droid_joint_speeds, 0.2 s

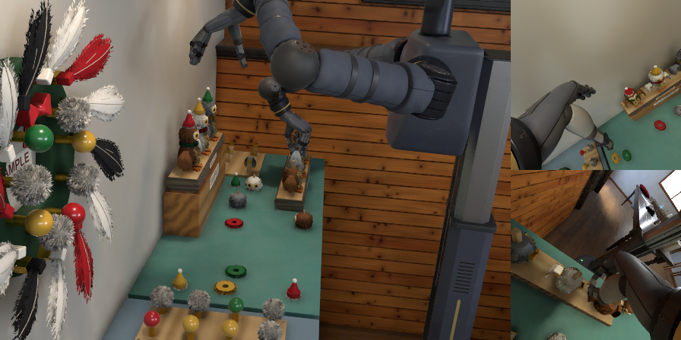R joints 65 52 -82 98 99 -105 -137, 394 -276 129, 2 4 -100, -100 -7 -2, 3, tips 15 34 123, 16 59 125, 7 45 63, -10 43 55, -22 42 51. L joints 103 37 -70 102 72 -98 60, 554 134 482, 0 0 -100, -100 0 0, 96, tips 15 12 123, 21 -106 124, 4 -106 125, -13 -107 122, -28 -104 102. Torso joints 785. Base. Camera 198 1539 775, 17 -91 -37, -98 -20 5

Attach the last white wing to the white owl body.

[-0.04, 0.00, -0.01, -0.02, -0.04, 0.04, -0.02, 1.00, 0.000, 0.000, 0.000, 0.000, 0.000, 0.000, 0.000, 0.000, 0.000, 0.000, 0.000, 0.000, 0.000, 0.000, 0.000, 0.00, 0.00, 0.00, 0.00, 0.00, 0.00, 0.00, 0.00, 0.000, 0.000, 0.000, 0.000, 0.000, 0.000, 0.000, 0.000, 0.000, 0.000, 0.000, 0.000, 0.000, 0.000, 0.000, 0.000, 0.000, 0.000, 0.00]
